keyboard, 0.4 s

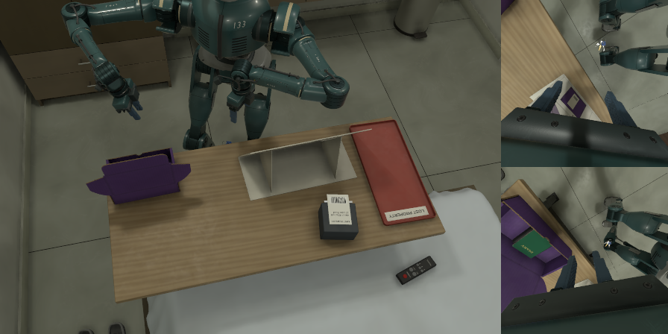R -351 1296 971, 29 96 0, 7 -2 100, 30. L 14 1299 987, 0 100 -1, 53 1 85, 80. Base. Camera 2283, 3 86 50, 100 -4 0

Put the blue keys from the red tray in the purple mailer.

R> a2 f1 w3 j2 L> a6 w3 q3
